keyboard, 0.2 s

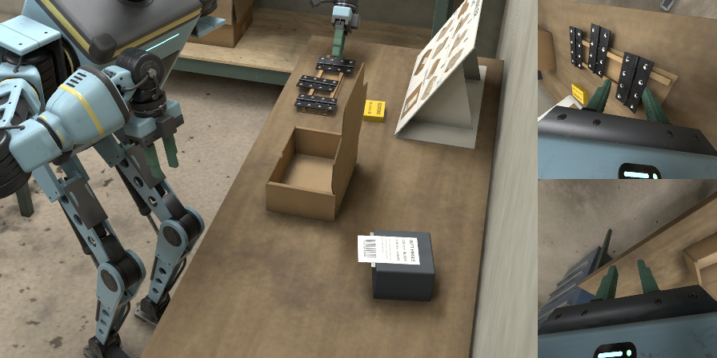R -204 946 1306, 16 98 -13, 62 0 78, 35. L 189 1076 2011, -16 79 -59, 19 61 77, 54. Base. Camera 1119, 0 60 80, 100 0 0

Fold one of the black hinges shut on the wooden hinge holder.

L> a2 r10 s7 i1 x1
